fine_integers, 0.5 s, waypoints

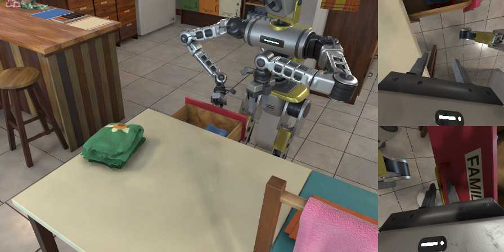R 195 -200 724, 54 37 -76, 79 9 61, 26. L 346 97 970, 0 0 -100, -96 27 0, 62. Base. Camera 1413 631 1659, -63 -54 -56, -65 76 1
19490,-20001,72440,17289,21665,9906,2582,34627,9686,96980,18960,-25032,-19,6159,0,0,0

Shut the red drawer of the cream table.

19479,-20037,72437,17249,21733,9906,1582,34610,9684,96970,19040,-24988,87,6159,7,3,0
